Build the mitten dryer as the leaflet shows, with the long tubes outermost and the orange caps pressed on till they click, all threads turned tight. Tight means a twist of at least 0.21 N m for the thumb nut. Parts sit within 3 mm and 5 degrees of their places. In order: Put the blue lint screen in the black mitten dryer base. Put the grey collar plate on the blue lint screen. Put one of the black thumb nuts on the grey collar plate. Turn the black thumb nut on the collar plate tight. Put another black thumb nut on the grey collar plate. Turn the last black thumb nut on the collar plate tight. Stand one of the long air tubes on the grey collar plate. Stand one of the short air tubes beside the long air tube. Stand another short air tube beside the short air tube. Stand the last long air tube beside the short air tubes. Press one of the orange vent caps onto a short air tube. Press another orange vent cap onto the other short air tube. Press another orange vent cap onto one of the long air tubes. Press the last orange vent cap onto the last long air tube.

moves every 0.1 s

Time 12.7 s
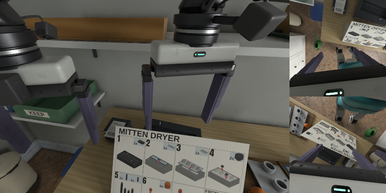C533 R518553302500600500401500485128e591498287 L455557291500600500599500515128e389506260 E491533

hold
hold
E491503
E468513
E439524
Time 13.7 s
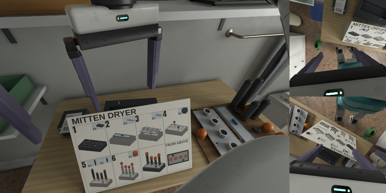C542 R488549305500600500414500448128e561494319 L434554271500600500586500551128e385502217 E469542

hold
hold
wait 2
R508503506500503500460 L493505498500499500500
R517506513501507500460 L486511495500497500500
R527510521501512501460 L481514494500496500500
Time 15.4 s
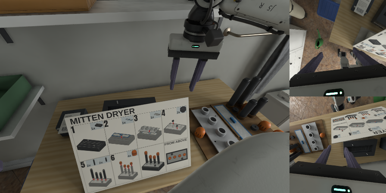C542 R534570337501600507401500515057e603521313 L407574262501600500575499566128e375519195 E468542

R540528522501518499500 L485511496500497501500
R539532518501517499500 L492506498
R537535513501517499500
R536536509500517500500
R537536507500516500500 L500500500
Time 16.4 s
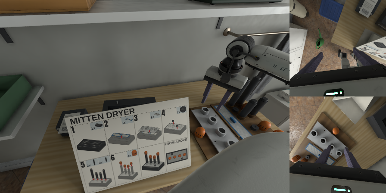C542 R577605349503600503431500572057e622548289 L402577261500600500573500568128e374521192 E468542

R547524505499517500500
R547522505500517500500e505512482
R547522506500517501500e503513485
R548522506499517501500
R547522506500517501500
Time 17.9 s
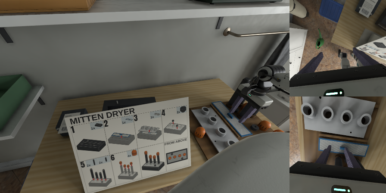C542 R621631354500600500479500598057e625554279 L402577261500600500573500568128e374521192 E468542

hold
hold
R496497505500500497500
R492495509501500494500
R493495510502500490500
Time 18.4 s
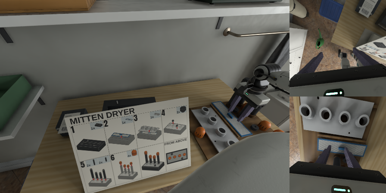C542 R619630356504600501479500598057e624553281 L402577261500600500573500568128e374521192 E468542

R497496508503500487500
R497494508503500486500e498487511
R495493508503500487500e498484511
R497499506502500491500e497486512
R501508503501500495500
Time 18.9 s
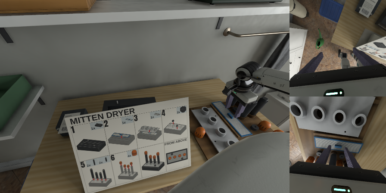C542 R618628360527596506479500598057e624546287 L402577261500600500573500568128e374521192 E468542

R503509502
R502506501
hold
hold
hold
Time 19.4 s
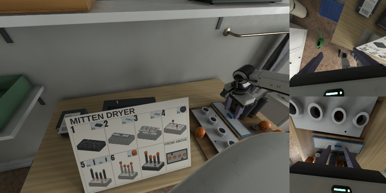C542 R618631360528596506479500598057e623546288 L402577261500600500573500568128e374521192 E468542

R503508501e499494504
R506516502e497490509
R506519501e496493510
R505516501e497495508
R503510500
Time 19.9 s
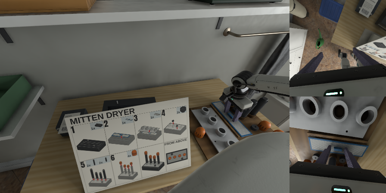C542 R621639361528596506479500598056e621542291 L402577261500600500573500568128e374521192 E468542

hold
hold
R500501500500500500460
R500501500500500500460
R500501500500500500460
R500502500500500500460
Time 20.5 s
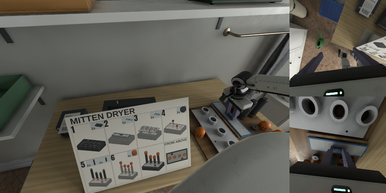C542 R621639361528596506479500598035e621542292 L402577261500600500573500568128e374521192 E468542

R500502500500500500490
R500502500500500500490
R500500500500500500490
R500492500
R497483500500501500500
R487478501500504500500
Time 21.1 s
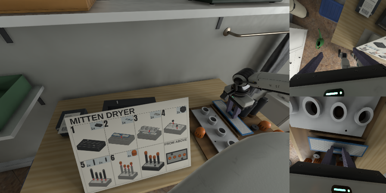C542 R620634361528596506480500598035e622542290 L402577261500600500573500568128e374521192 E468542

R475479502500509499500
R461483504500514499500
R451486505500517500500
R448486505499518500500
R447486505499519500500
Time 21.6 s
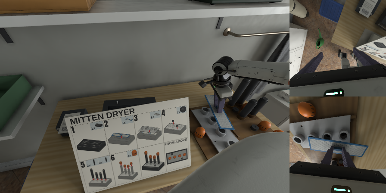C542 R596625363530595497509500600035e615540302 L402577261500600500573500568128e374521192 E468542

R446487505500519501500
R447488504500519501500e470490529
R447488504500518500500
R446487505500518500500
R445489504500518500500
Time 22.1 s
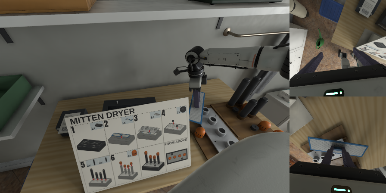C542 R570619365527595488540500592035e599535319 L402577261500600500573500568128e374521192 E468542

R445490504500519501500
R446490503501519501500
R445490503501518500500
R445492502500518500500
R444494502500518500500e457497514
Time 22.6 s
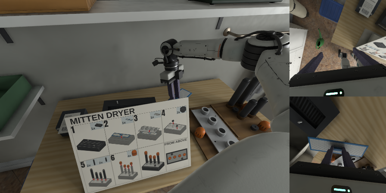C542 R537613367521595479572500570035e578533330 L402577261500600500573500568128e374521192 E468542

R444496500500518501500e458497511
R444498499501519501500
R445501497501519500500
R444503496500518500500
R444505494500518501500
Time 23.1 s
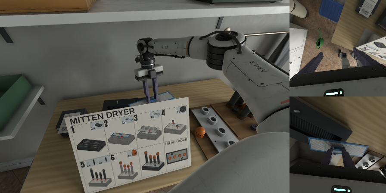C542 R506613366512595473591500541035e554534334 L402576261500600500573500568128e374521192 E468542

R445507493501519501500
R446508493501518500500
R449509493500516500500
R462511495500512500500
R477513497501508501500
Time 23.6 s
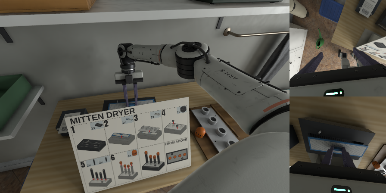C542 R481618362504595470599500513035e533540331 L402577261500600500573500568128e374521192 E468542

R490511499501504501500
R497507500
R500504501
hold
hold
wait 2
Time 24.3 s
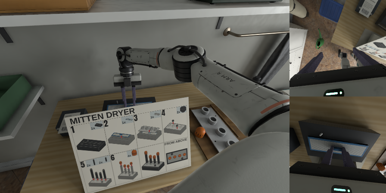C542 R479621362503596471599500511035e530542331 L402577261500600500573500568128e374521192 E468542

R500503500
R499507499
R499510499
R500510500
R500511500
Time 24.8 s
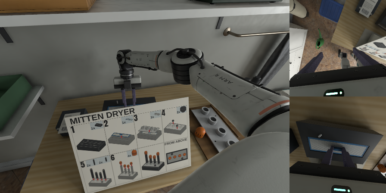C542 R479625362503596471599500511035e530544330 L402577261500600500573500568128e374521192 E468542

R500511500
R500507500
hold
R500502500
hold
R500502500500500500521
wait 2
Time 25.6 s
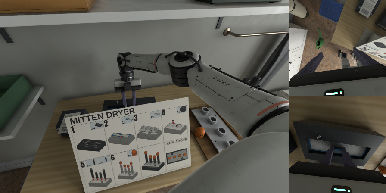C542 R479627362503596471599500511035e528546330 L402577261500600500573500568128e374521192 E468542

hold
hold
hold
R502500501
R501493503
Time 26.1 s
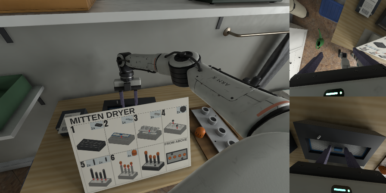C542 R479627362503596471599500511056e528546330 L402577261500600500573500568128e374521192 E468542

R502484505500501500500
R513480503501505500500
R527483499501510500540
R539490495501515500540
R545495492501517500540
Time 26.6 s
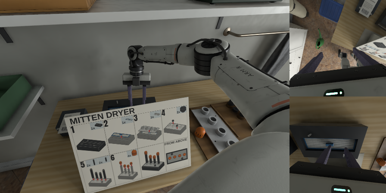C542 R492620362499596473600500494059e546539334 L402576261500600500573500568128e374521192 E468542

R548497490502518500540e566487499
R548497490502518500540e562487493
R549499491501518500536
R549500492501518499500
R550501492501518499500
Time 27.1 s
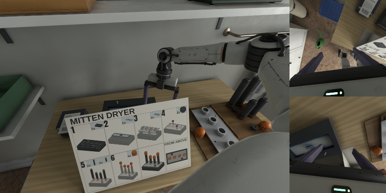C542 R518619357491597479592500461128e580534329 L402577261500600500573500568128e374521192 E468542

R550502491501517499500
R551504492501517498500
R550505493502518498500
R550506492502518498500
R551506492501517498500
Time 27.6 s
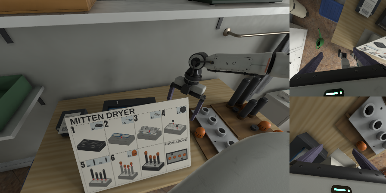C542 R546622353487598487574501432128e605537313 L402577261500600500573500568128e374521192 E468542

R550505491501517497500
R548504491502517497500
R547503491502518497500
R547502490501518497500
R546501489501517497500e518511464
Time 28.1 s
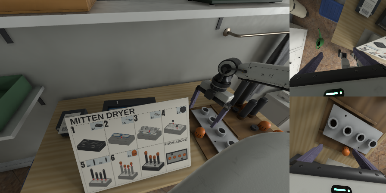C542 R570623348488599494550501413128e621541293 L402577261500600500573500568128e374521192 E468542

R545501488501517496500e516512464
R543502489501517496500
R540504489500515497500
R528509492500511498500
R515514496500506498500
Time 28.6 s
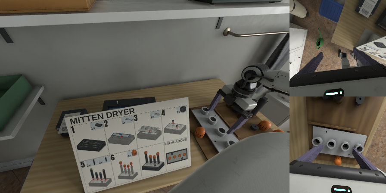C542 R591626342492600498522500402128e627545276 L402577261500600500573500568128e374521192 E468542

R506512498
R501507500500501499500
R500503500
hold
hold
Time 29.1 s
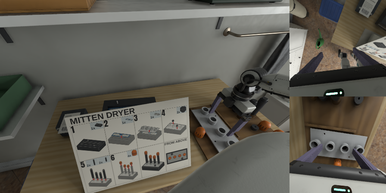C542 R592629342493600498521500402128e627544277 L402577261500600500573500568128e374521192 E468542

R499509500
R498517500499500499500
R498520500e497502509
R499517500
R500510500
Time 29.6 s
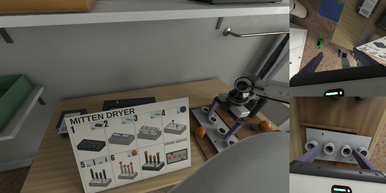C542 R592637342494600497521498402128e626545280 L402577261500600500573500568128e374521192 E468542

hold
hold
R500500500500500500460
R500500500500500500460
R500500500500500500460
R500500500500500500460
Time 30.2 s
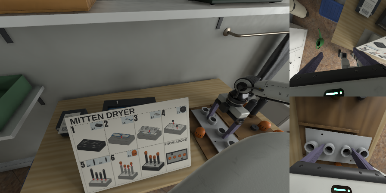C542 R592637342494600497521499402113e626544280 L402577261500600500573500568128e374521192 E468542

R499498500500500500490
R499490500500500500490
R497480503501498500490
R489474509501494500500
R479471516500489500500
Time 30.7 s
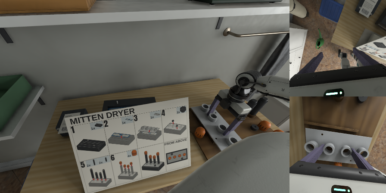C542 R590630344494600498525499403112e626544280 L402577261500600500573500568128e374521192 E468542

R470471523500485499500
R464473524501482499500
R458477521501481500500
R454482517501481500500
R451487513501481500500
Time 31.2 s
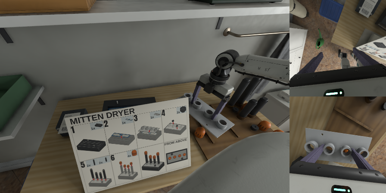C542 R569617355497600497555499416112e618540298 L402577261500600500573500568128e374521192 E468542

R449491510501481500500
R447493508501481500500
R446495507501481500500e466487533
R445496506501481500500e464488532
R444495506501481500500e462490529
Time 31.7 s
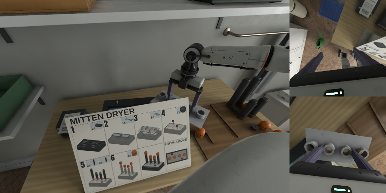C542 R540614359499600497581500442112e601534317 L402577261500600500573500568128e374521192 E468542

R444497504500481500500e459494527
R444497504501481500500e457494524
R444497503501481501500e455495521
R444497503501481501500e452495518
R444498503501481500500
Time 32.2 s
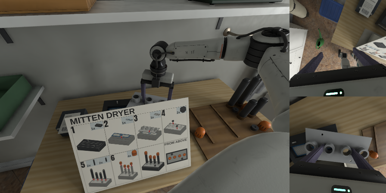C542 R510613361500600497597499475112e576531330 L402577261500600500573500568128e374521192 E468542

R444498502502481500500
R445498501502482501500
R449499501501483501500
R461503501501487501500
R475508500501491501500
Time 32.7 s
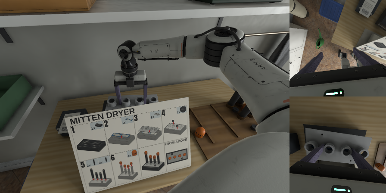C542 R484613362501600499600499505112e550532334 L402577261500600500573500568128e374521192 E468542

R488508501
R497506501
R500503500
hold
hold
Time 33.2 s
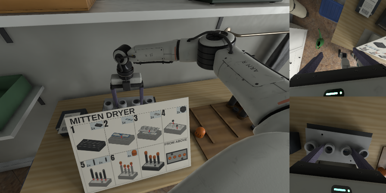C542 R479616362500600500599500510112e547534334 L402577261500600500573500568128e374521192 E468542

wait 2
R501501501500500499500
R501504502500500498500
R500506501
R500505500
R500506500
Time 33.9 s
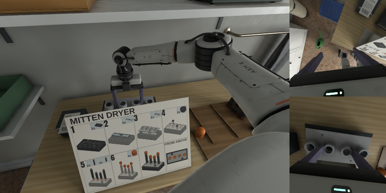C542 R479618363502600499599498510112e545535334 L402577261500600500573500568128e374521192 E468542

R500508500
R500510500
R500509500
hold
hold
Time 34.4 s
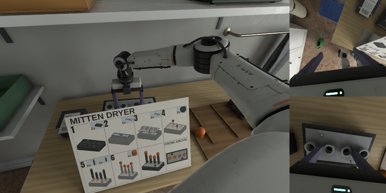C542 R479623363502600500599499510112e545537334 L402577261500600500573500568128e374521192 E468542

hold
R500501500499500500515
hold
hold
hold
